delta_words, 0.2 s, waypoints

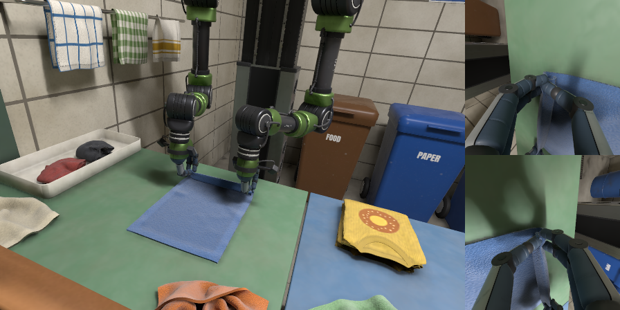R -108 434 781, 19 86 47, 31 -51 80, 0, tips 0 -10 146, 12 5 147, -12 6 148. L 91 435 707, 18 86 47, -31 51 -80, 0, tips 0 7 144, 12 0 145, -12 -7 148. Base. Camera 1273, 4 43 90, 100 -8 0

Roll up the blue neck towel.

R left 7 down 4 near 15 tipaway 11 tipright 5t500512494i500490495m500489495 L left 5 down 5 near 15 tipaway 11 tipright 4t500493497i500503498m500511495 B500500500
